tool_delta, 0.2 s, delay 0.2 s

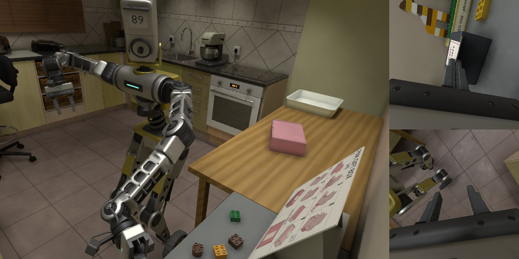R -560 459 1049, 21 97 -15, -90 13 -43, 50. L -50 529 313, 58 18 -79, -13 98 12, 0. Base. Camera 611, 3 44 90, 100 -7 0

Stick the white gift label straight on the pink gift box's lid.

R500500500 L502477490499500500499 B500500500
